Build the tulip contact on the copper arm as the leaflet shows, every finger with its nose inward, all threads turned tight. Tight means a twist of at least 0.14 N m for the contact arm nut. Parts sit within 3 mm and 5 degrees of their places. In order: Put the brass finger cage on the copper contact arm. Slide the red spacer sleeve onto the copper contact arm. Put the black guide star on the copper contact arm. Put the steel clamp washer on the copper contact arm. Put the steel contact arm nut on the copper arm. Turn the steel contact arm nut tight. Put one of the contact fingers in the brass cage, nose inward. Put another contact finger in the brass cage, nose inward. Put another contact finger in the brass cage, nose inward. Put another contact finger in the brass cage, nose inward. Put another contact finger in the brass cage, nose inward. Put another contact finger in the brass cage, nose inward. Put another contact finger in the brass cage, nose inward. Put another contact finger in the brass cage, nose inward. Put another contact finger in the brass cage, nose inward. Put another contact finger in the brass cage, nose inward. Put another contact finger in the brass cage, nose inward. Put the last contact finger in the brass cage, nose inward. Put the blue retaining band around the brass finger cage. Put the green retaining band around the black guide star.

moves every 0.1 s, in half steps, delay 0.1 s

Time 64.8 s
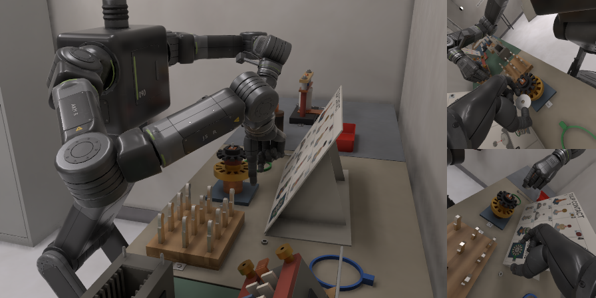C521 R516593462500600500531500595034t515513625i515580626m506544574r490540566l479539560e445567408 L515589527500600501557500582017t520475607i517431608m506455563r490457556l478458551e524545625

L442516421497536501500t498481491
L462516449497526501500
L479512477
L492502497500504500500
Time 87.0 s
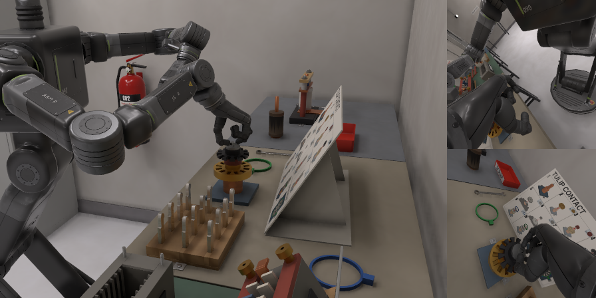C521 R504597512499600499589501545006t517532606i518562608m506544568r491540560l479540554e438567440 L460581557500600500555500583029t516484607i516422608m506457574r490460566l479461559e446543645

R502494501501400498500m500500503r499500502l500499502
R501496503503400499500m500500505
R499496504503400499500l500499503
R498498503501398498500t500503500i500497500m500500504r500500505l500500504
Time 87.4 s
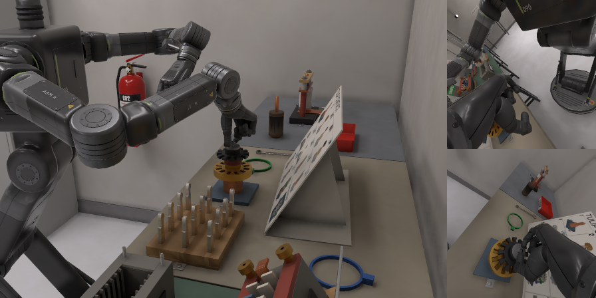C521 R505597512500600499537501593006t517532606i518562608m506544571r490540562l479539556e439563440 L460581557500600500555500583029t516484607i516422608m506457574r490460566l479461559e446543645

R498498503501394498500t500505500i500495500l500500503
R495496504501402498500t500499500i500495500
R496496502500476500500t500499499i500499499
R498498499498558499500t501503498i501497498m500500498r500501498l500500499e475512450
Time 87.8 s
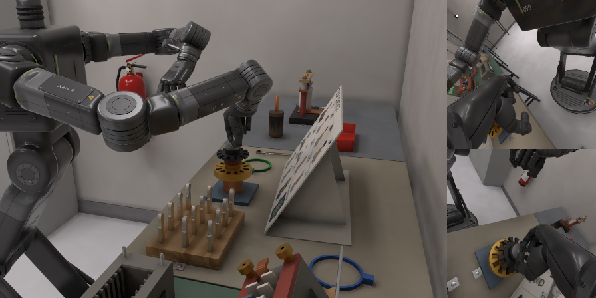C521 R505596513500600501470500595004t518532607i518559608m506543574r490540566l479539559e448561455 L460581557500600500555500583029t516484607i516422608m506457574r490460566l479461559e446543645

R497500493498600499500t501508496i501495496m500500497r500500497l501500497
R495498492500608500500t501508497m500500497r500500497
R496498495502604501500t501508497i501493497m500500497r500500497l501501497
R496498499501600498500m500500497r500500497
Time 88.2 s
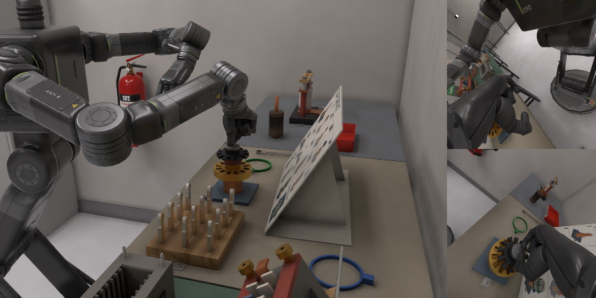C521 R505597512500600499538501593001t517535606i518559607m506543571r490540563l479539557e441563443 L460581557500600500555500583029t516484607i516422608m506457574r490460566l479461559e446543645

R496500499499600497500m500500497r500500497l500500498
R496500499500598500500m500500497r500500497l500500498
R496500499500600500500m500500497l500500498
R496500502498606499500m500500497r500501497l500501498
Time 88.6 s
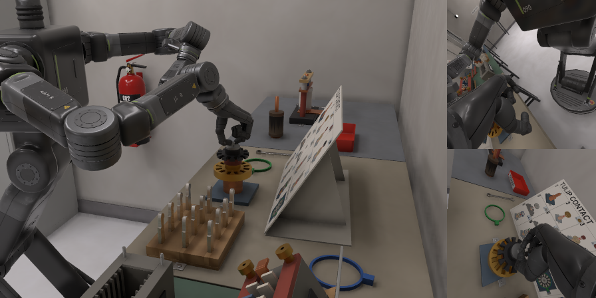C521 R505596512499600500589501545001t517535606i518559608m506544567r491540559l479540554e437563437 L460581557500600500555500583029t516484607i516422608m506457574r490460566l479461559e446543645

R496500502498610499500
R496500502498610499500m500501498l500500499
R496500502498590499500t501503498i501497498m500500499r499500500
R498500503498558499500t500501500i500501500m500500501r500499501l500500501
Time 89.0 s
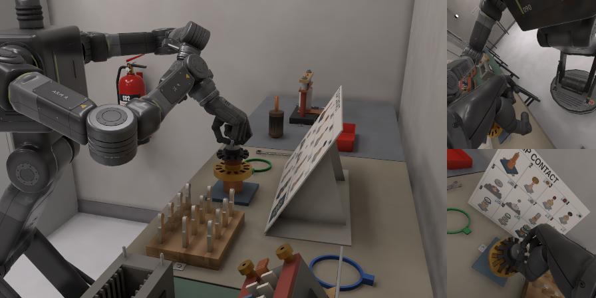C521 R504596511500600500595500470002t517534606i518558608m506544564r491541557l479541552e443566448 L460581557500600500555500583029t516484607i516422608m506457574r490460566l479461559e446543645

R499500502498528499500t501499500
R500498500497510501500t501498500i500502500
Rt501498500i500502500
R498498499
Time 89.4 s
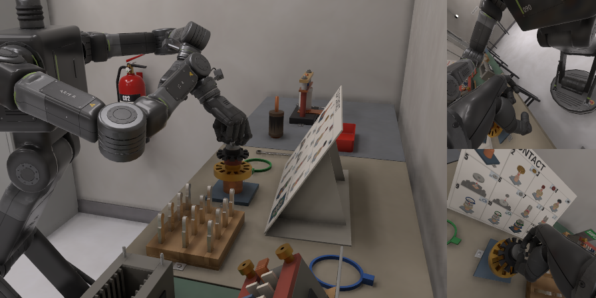C521 R504596512500600499588500453004t517533606i518560608m506544565r491540558l478541553e446567455 L460581557500600500555500583029t516484607i516422608m506457574r490460566l479461559e446543645

R498498499500500500500
R498498499500472500500
R500498500500428500500
R501498498500398500500
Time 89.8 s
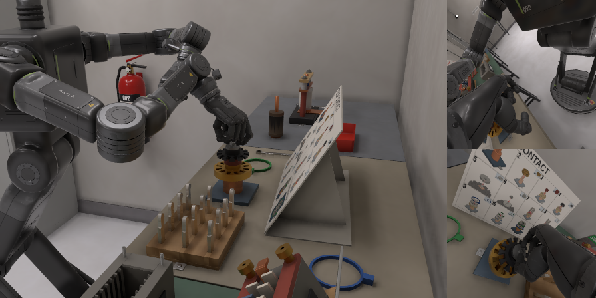C521 R504597512500600499594500466006t517532606i518561608m506544565r491540558l478541553e446566454 L460581557500600500555500583029t516484607i516422608m506457574r490460566l479461559e446543645

R499498497503388499500e461488424
R499496497503390499500
R500496500501396498500e478478457
R502496504501400498500
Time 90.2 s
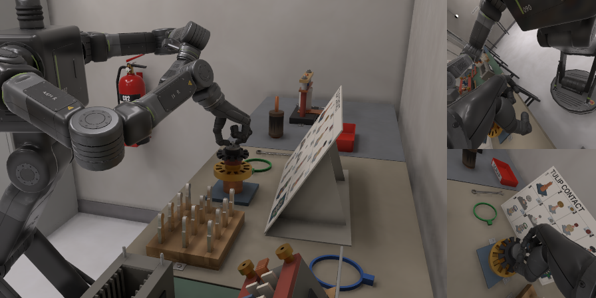C521 R504597512500600499591501542006t518532606i518561608m506544565r491540558l478541553e439564440 L460581557500600500555500583029t516484607i516422608m506457574r490460566l479461559e446543645

R501496503503402499500i500501500m500499504r500500502l500500502
R501494503503404499500m500500506r499501505
R499496502503402499500m500500506
R498498503500398500500t500501500i500499500m500500505r500500506l501498505
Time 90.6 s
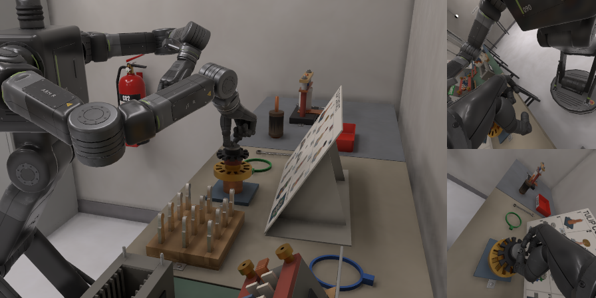C521 R505597512500600499541501591006t518532606i518562608m506543570r490540562l478541555e439562439 L460581557500600500555500583029t516484607i516422608m506457574r490460566l479461559e446543645

R497498505500396500500t500505500i500495500r500500504
R497496505501392498500
R496496502501452498500t500502500i500495500
R497498501500536500500t500500499i500498499e484502466
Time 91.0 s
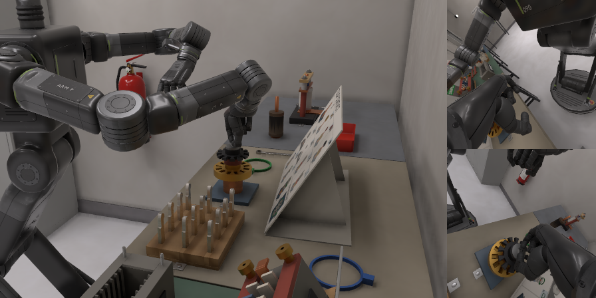C521 R505596513500600501471499596002t518534607i518559608m507543574r490540566l479539559e448560454 L460581557500600500555500583029t516484607i516422608m506457574r490460566l479461559e446543645

R498500496498590499500t500505497i501497497m500501498r500500497l500501498
R497500493498604499500t501508495i501495496m500500497l501500497
R496500495500602500500m500500497r500500497l501500497
R497500498501598498500t501508497i501493497m500500497r500500497l501500497
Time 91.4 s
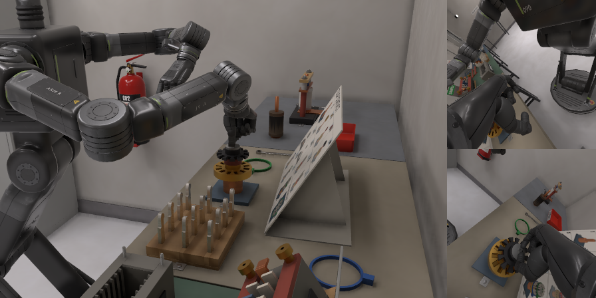C521 R505597512500600499531501595002t517534606i518559607m507543571r490540564l479539557e442561443 L460581557500600500555500583029t516484607i516422608m506457574r490460566l479461559e446543645

R497498498501596498500m500500497r500500497e480508475
R496498499500596500500t501508497m500500497r500500497l500500498
R496500499500594500500m500500497r500500497l500500498
R497500501498600499500
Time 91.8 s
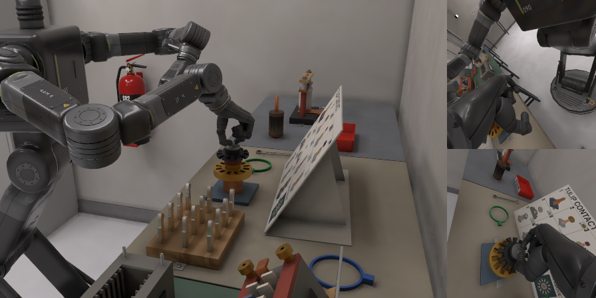C521 R505597512499600500584501554002t517534606i518559608m507543568r490540560l479539554e437562437 L460581557500600500555500583029t516484607i516422608m506457574r490460566l479461559e446543645

R497500501498606499500m500500497r500501497l500501498
R497500501498608499500
R496500502498604499500t501506497i501494497 L499498502
R499500502498578499500t500502499i500498499m500500501r500500501l500500501
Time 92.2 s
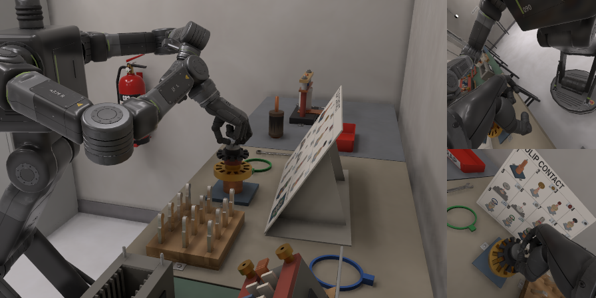C521 R504597511500600500598500480002t517534606i518558608m507544564r490541557l479540552e442564445 L460581557500600500555500583029t516484607i516422608m506457574r490460566l479461559e446543645

R499500502497546501500t500499500i500501500m500500502l500499501e518498538
R499498502497522501500t501499500i500502500r500499501
R498498499t501498500i500502500
Rt501498500i500502500
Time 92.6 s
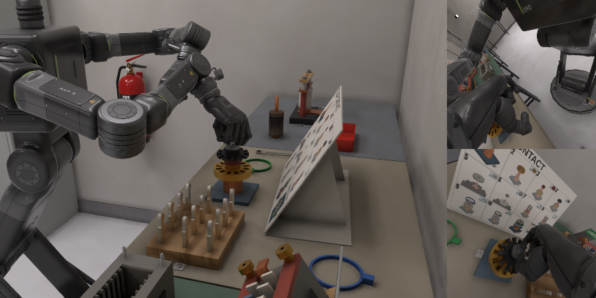C521 R504597512500600500588500452004t516533606i518560608m507544566r490540559l478539553e447564454 L460581557500600500555500583029t516484607i516422608m506457574r490460566l479461559e446543645

hold
hold
hold
R500498500500458500500
R500498500500418500500
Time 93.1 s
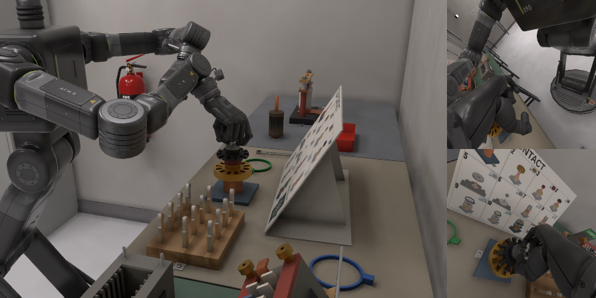C521 R504597512500600499589500455006t517531606i518561608m507544566r490540559l478539553e447564455 L460581557500600500555500583029t516484607i516422608m506457574r490460566l479461559e446543645

R499498497500402500500i500501500m500500501r500500501l501500501
R499496497503398499500
R501496498503398499500m500500501r500500502l500500501e468486443
R502496501501398498500t500503500i500497500m500500507r500500507l500500506
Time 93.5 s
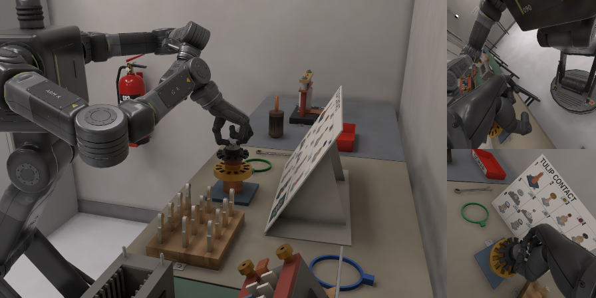C521 R504597512499600499597501524007t517531606i518562608m507544567r490540560l479539554e440564442 L460581557500600500555500583029t516484607i516422608m506457574r490460566l479461559e446543645

R501496503501400498500t500505500i500495500
R501494503503412499500i500495500
R500496500503474499500t500499500i500495500
R498496499501544498500t500500499i500498499
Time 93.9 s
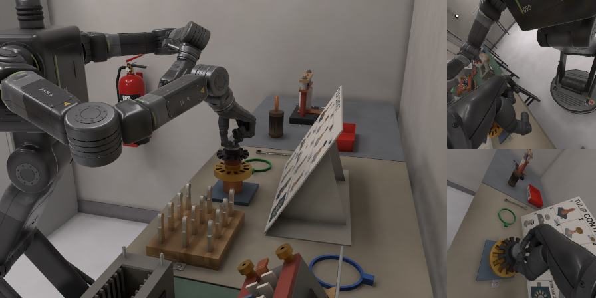C521 R505597512500600499563501577002t518534607i518559609m507543574r490540566l479539559e438561437 L460581557500600500555500583029t516484607i516422608m506457574r490460566l479461559e446543645

R496498499500584500500t501504497i501496497m500500498r500501498l500500498
R497498498500594500500t501508496i501494496m500500497r500500497
R497498498501594498500i501493496m500500497l501500497
R496496499500594500500t501508497i502492496m500500497r500500497
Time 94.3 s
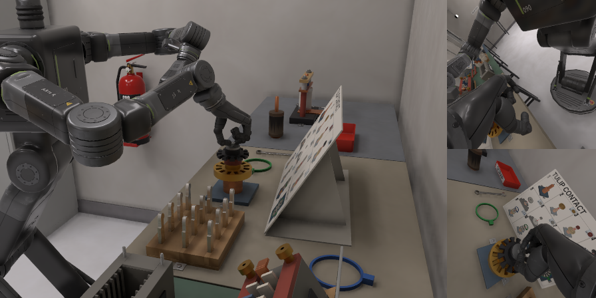C521 R504597512500600499595501530002t518534606i518558608m507544571r491540564l479539558e438562438 L460581557500600500555500583029t516484607i516422608m506457574r490460566l479461559e446543645

R497496501500594500500m500500497r500500497l501501498
R497496501500592500500t500506498i501493497l500500498e536502566
R496498502498572499500t500503499i500498499m500500501r500500501l500499500
R497498501497544501500t500500499i499501499m500500502l500499501
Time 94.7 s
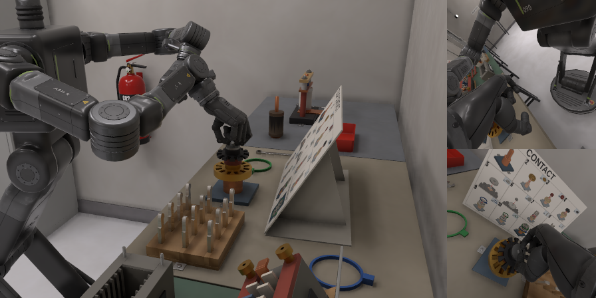C521 R504597512500600500594500465002t517534606i519557609m507544568r491540561l479539555e445563449 L460581557500600500555500583029t516484607i516422608m506457574r490460566l479461559e446543645

R497498501499520502500t501499499i500502499r500500502
Rt501498499i500502499
Rt501497501i500502500
R498498499500500500500t501498500
